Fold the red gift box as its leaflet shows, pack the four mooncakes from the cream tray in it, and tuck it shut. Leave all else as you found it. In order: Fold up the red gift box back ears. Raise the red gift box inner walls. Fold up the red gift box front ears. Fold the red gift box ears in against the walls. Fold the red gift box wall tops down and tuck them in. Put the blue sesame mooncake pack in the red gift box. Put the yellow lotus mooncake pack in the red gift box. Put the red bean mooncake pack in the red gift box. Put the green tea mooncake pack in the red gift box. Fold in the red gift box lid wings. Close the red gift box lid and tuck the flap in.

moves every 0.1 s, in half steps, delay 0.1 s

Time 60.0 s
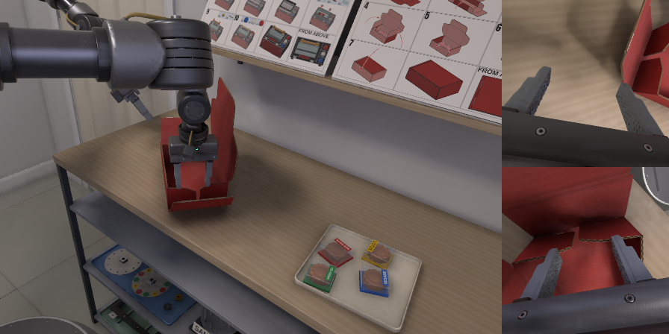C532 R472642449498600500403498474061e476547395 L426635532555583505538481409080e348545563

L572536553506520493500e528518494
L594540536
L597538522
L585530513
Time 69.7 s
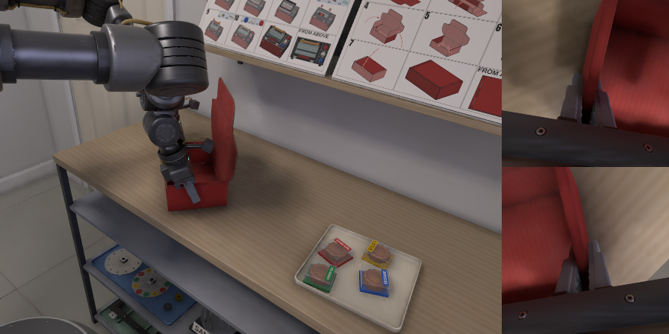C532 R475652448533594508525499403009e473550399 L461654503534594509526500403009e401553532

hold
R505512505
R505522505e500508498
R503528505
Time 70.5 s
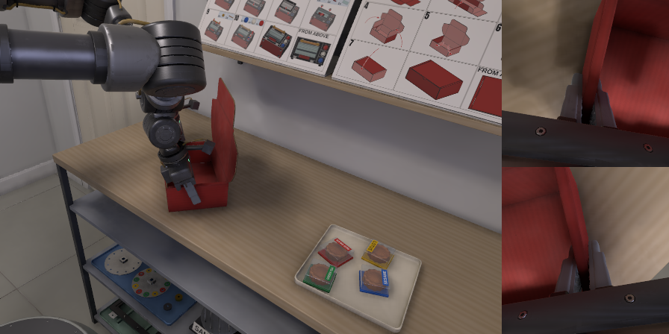C532 R475653448534594508526499403009e473550400 L461654503534594509526500403009e401553532

R503518505 L499518506
R503504505 L499506506
R508500502502494500500 L494504501500494502500
R511500496502488500500 L488504491500488502500
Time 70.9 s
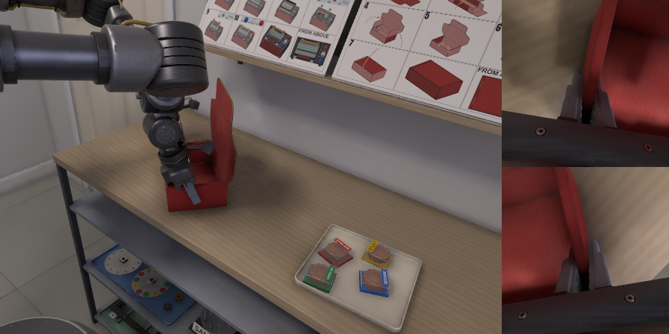C532 R475653448534594508526499403009e473550400 L461654503534594509526500403009e401553533

R518500486500480500500 L478504472500480502500
R523500479500472500500 L470504460500474502500
R530500478500468500500 L468504452500468502500e526508465
R531500480500466500500e523494446 L467504449500466502500
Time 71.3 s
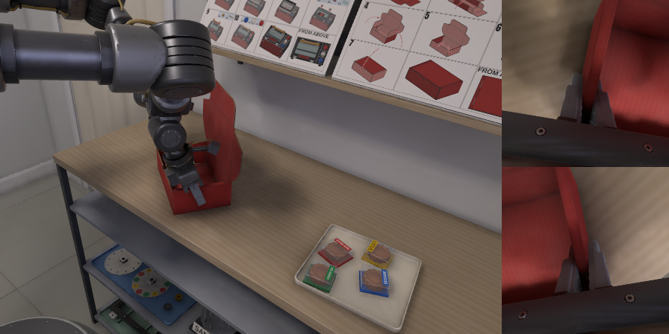C532 R479653447532594513539500408009e476548394 L457654499533594514539500408009e403554530

R531500482500464500500e522504439 L467504445500464502500
R528502484500466500500e519502445 L468504443500466502500
R525500487500468502500e515498452 L472504444500468502500
R523500491500470500500e511504460 L475504449500470502500e532506442
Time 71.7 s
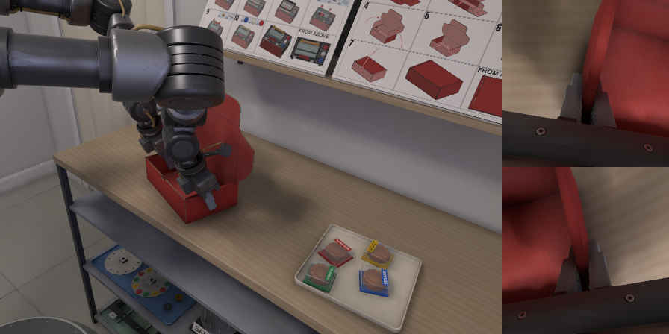C532 R485653443528594521562500421009e481548382 L450654487528594521562500421009e409557520

R516502493500476500500e508510465 L480504461500478502500e528494449
R510502494500486500500e506510475 L486504472500486502500e518494465
R505500497500492500500e503506488 L491504486500492502500e508498481
R502500500e501502496
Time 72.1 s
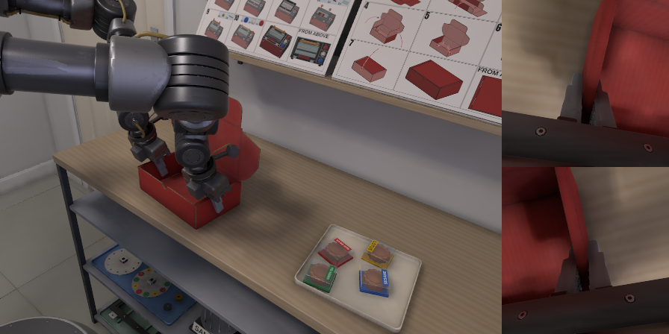C532 R489653441523594526575500434009e483549375 L447654479523594526575500433009e415557510

hold
hold
hold
R500500498500502500500 L500504498 B500500501
R501500496 L500504498500502502500 B500500503
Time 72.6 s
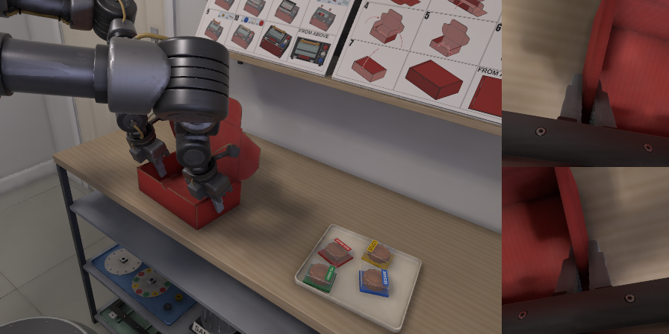C532 R489653441523594526576500435009e483549374 L446654478523594526576500434009e416557509

R501500494 L501504496 B501500506
R500500492500502500500 L501504496 B501500508
R500500490 L501504494500504502500 B501500510
R501500486500504502500 L504504493 B501500512
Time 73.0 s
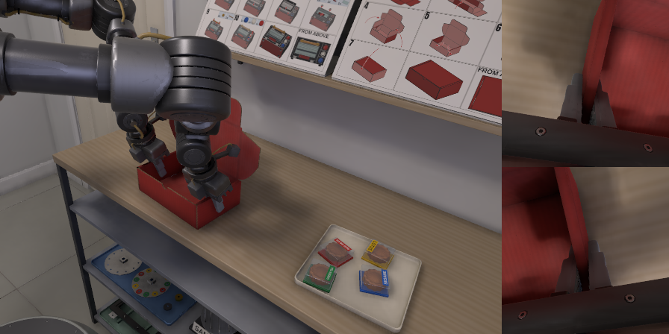C532 R489653442523594527576500435009e484549375 L446654479523594527576500435009e415557509

R502500482500504500500 L505504487500504502500 B501500514
R503500476500504500500 L508504483500504500500 B501500516
R504500472500506500500 L509504479500506502500 B501500518
R505500468500506500500 L511504478500506502500 B502500519
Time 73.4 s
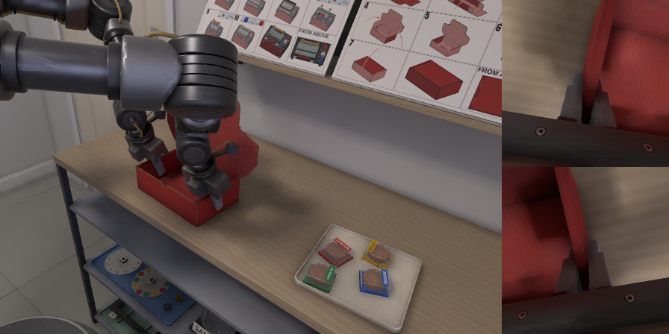C532 R488653444522594527577500436009e486549378 L445654480522594527577500436009e412557510

R506500464500508500500 L514504476500508502500 B502500520
R507500463500508500500 L516504475500508502500 B502500521
R507500459500508502500 L517504471500508502500 B502500522
R508500457500508500500 L517504469498508500500 B502500523
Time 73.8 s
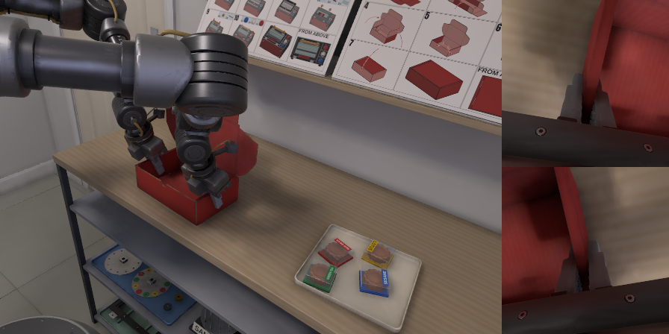C532 R488653445522594527577500437009e489549380 L444654481522594527577500436009e408557510

R508500455498510500500 L518504467498510500500 B502500524
R508500455498510500500 L518504467500510502500 B502500524
R509500453500510502500 L520504468500510502500 B502500524
R509502451500510502500 L520504466500510502500 B502500524
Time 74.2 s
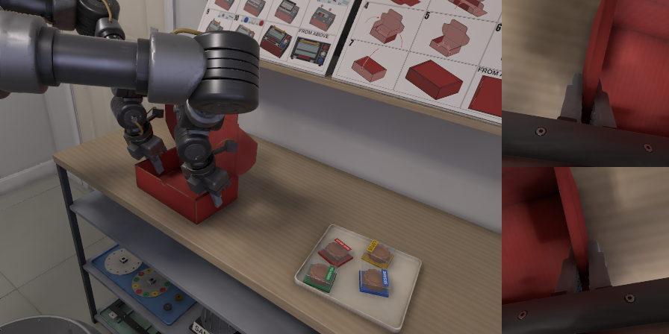C532 R487652446522594527578500437009e494548383 L444654482522594527578500437009e404558509

R510502449500510502500e507490463 L520504466500510502500 B502500524
R510500449498510502500e506490464 L521504464500510502500 B502500523
R509500451498510500500 L520504466500510500500 B502500522
R509500451498510500500 L520504466500510500500 B501500521
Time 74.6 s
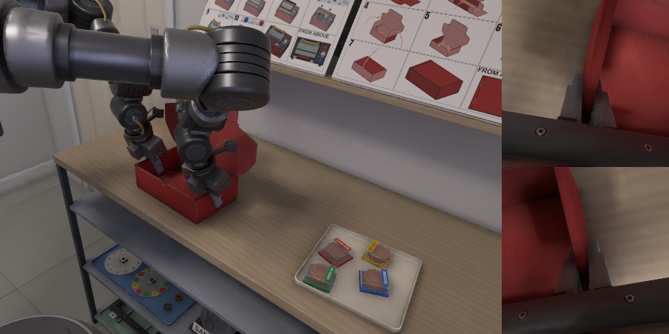C532 R487653446522594527578500437009e497547386 L444654482522594527578500437009e400558507

R511500453500510502500 L520504466500510500500 B501500520
R510500455498508502500 L520504468500508500500 B502500519
R510500457498508500500 L519504470500508500500 B502500517
R509502461498508502500 L518504473500508500500 B501500516
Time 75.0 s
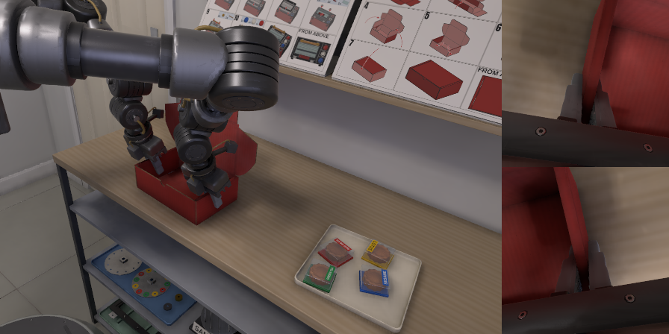C532 R487653446522594527578500437009e501547386 L444654481522594527578500437009e397558505

R509502463500508502500 L516504475500508500500 B501500514
R506500464498508500500 L514504476500508500500e512496476 B501500512
R507500469498506500500 L513504478500506500500 B501500510
R506500473498506502500 L512504482500506500500 B501500508
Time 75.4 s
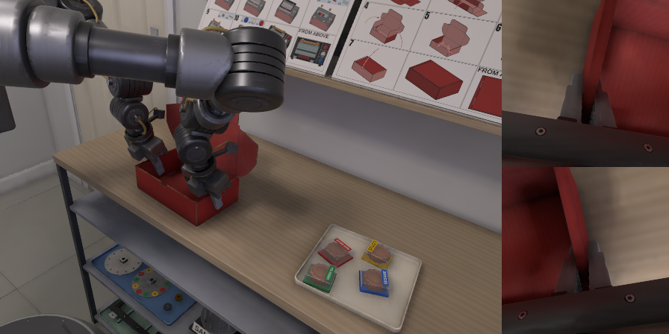C532 R488653444522594527577500436009e503548386 L444654481522594526577500436009e396558503

R505500477 L509504486 B501500505
R504500482498504502500 L509504488500504502500 B500500504
R503500486 L506504491
R503500488 L504504493500504500500
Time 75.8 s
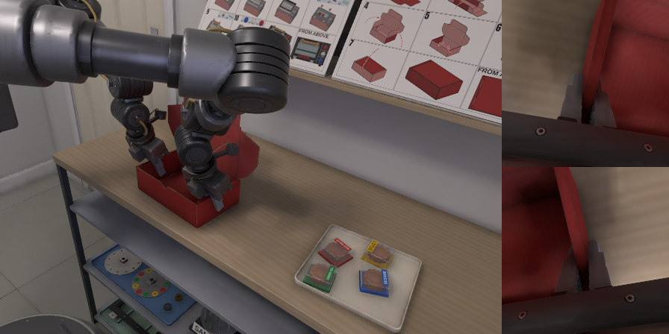C532 R488653442523594527576500435009e504547385 L446654479522594526576500435009e396558501

R502500490500502500500 L503504495
L502504498
hold
R500500498 L500504500
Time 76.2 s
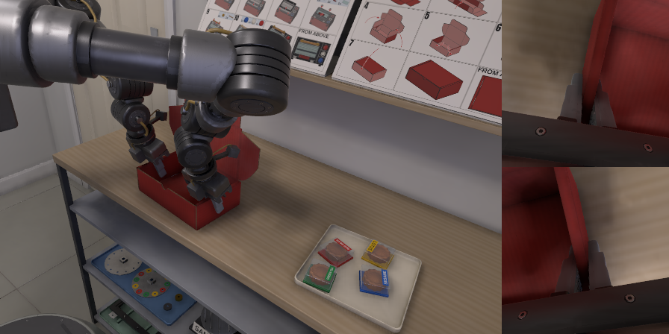C532 R489653441523594527575500434009e504548383 L446654478523594526575500434009e396558500

hold
R500500500 L500504502
hold
hold
R500500500 L500500500
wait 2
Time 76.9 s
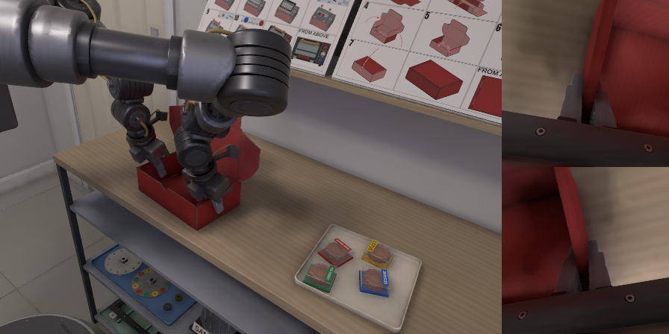C532 R489653440523594527575500434009e504548383 L446654478523594526575500434009e396558500

hold
R500500500500500500527 L500500500500500500527
hold
hold
hold
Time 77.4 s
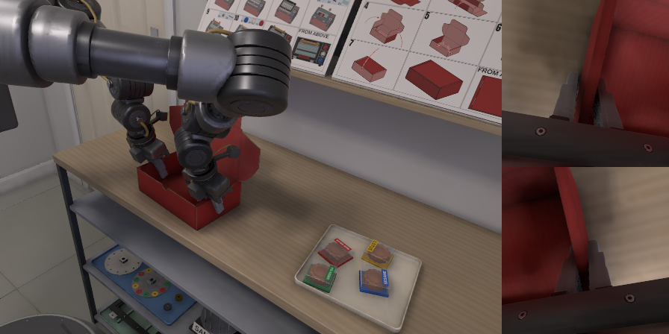C532 R489653440523594527575500434010e504548383 L446654478523594526575500434026e396558499

hold
hold
R498490500 L500490500
R498468500e502492484 L500466500
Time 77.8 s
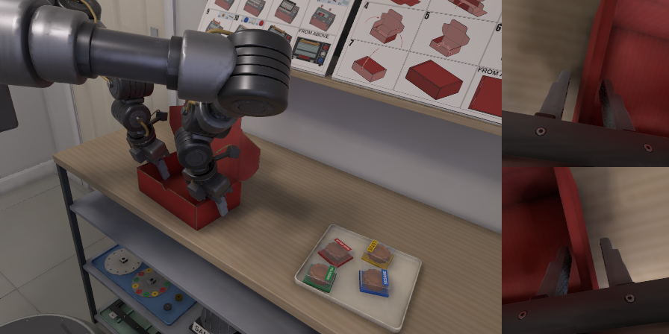C532 R489653440523594527575500434036e504548383 L446654478523594526575500434036e396558499

R500442502e503478480 L498440502
R500424500 L498420502
R506422493 L492418506e500434516
R523438479 L476434523e491432531
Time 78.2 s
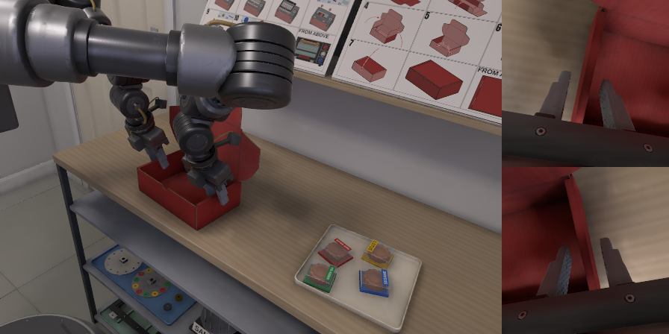C532 R489642440523594527575500434036e504543379 L446642478523594526575500434036e396550502

R546458461500500500540 L464454533494494501500e479446548
R567476441502500498500 L462474532480480499500
R582490431505498495500 L467486527469468499500
R592498429506498493500 L469488528464464498500
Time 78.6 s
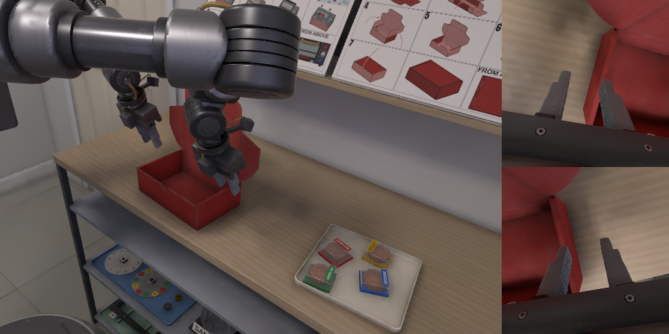C532 R497632433523593527575500434036e503537364 L440632483522595521579495439036e392540511

R596504438506498493500 L467488525464464498500
R603510452505498495500 L469488526464464498500
R607512465505496495500 L474488525464464498500
R611516470506498493500 L478488526461464499500
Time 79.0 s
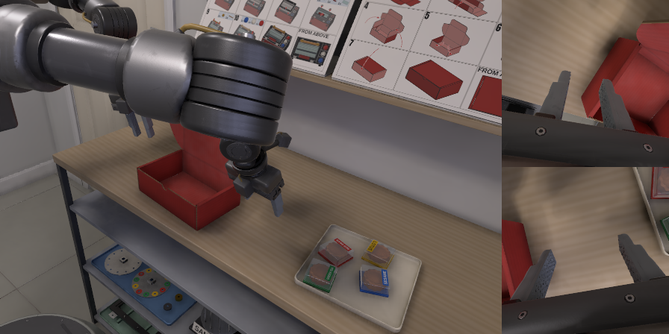C532 R518633420526591532576500436076e498540343 L434629489521598502592481465036e379542528

R611518472506498493500 L482490527461464499500
R613518473508498494500 L485490527464462498500
R611518474508498494500 L492490527464464498464
R613520473505498495500 L498490528464464498500
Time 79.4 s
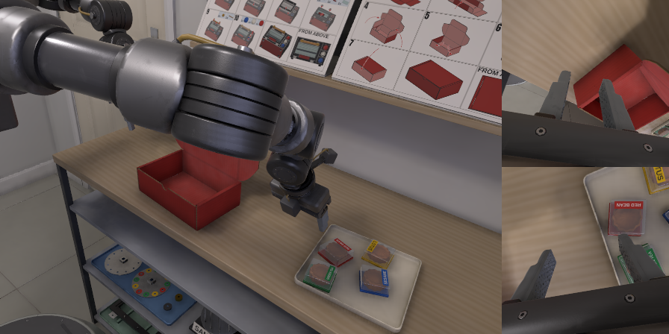C532 R541636414529588536578500437076e497542341 L430627494525595481597474497036e364548541

R608518476505498495500 L504490528464464498500
R608518478506498493500 L508492528464464498500
R600516478506498493500 L512490529464464498500
R580514483 L518490529464464498500e454530514
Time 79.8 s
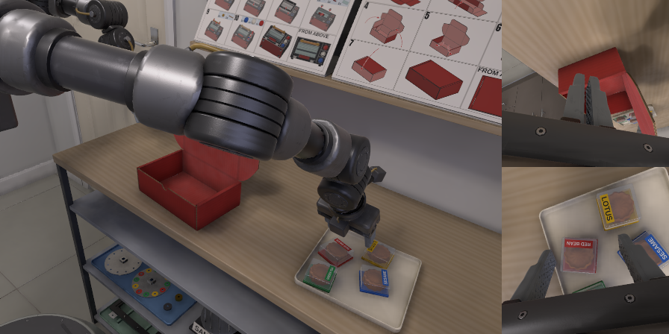C532 R565640408531586541579500439076e500547349 L430625500534587464593477530000e351555547

R556510488503500497500 L522492530464462498500e459534509
L526494529464462498500e466536505
R506500499 L526492529464464496500
L526492529464464496500
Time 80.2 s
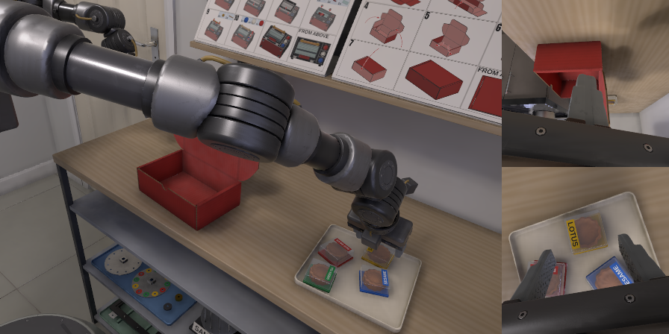C532 R578643405533584543579500439076e501552358 L435623506546576453580487559000e342562549

R500500502500500500500 L523492526468468497500
L513496515
L505500505496496499500
L500500498500500500500
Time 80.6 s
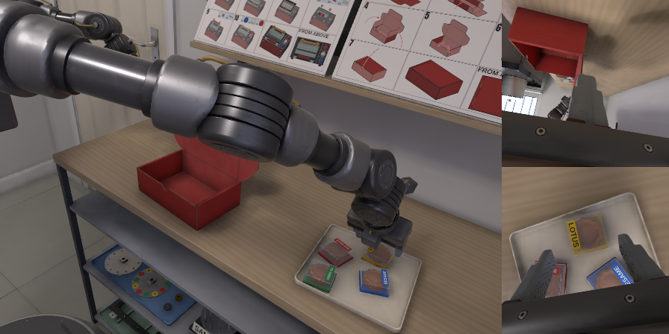C532 R578642406533584543579500439076e501552358 L439621511558564450566500575000e337569549

hold
R500498490500500500520
R501498469500502500500
R504500446 L500500500
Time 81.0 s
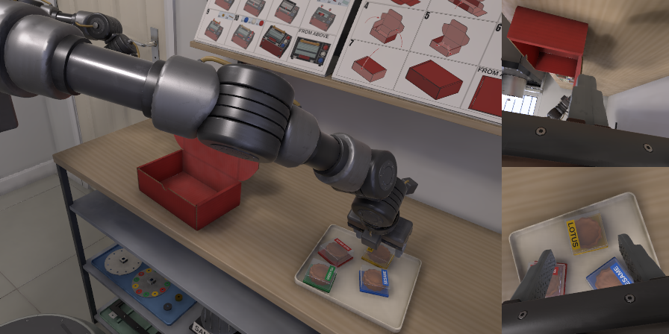C532 R578643405533584543579500439078e501552358 L439621511558564450566500575000e337569549

R504500429500504500500
R505500425500504500500
R505500435
R502500455500502500500
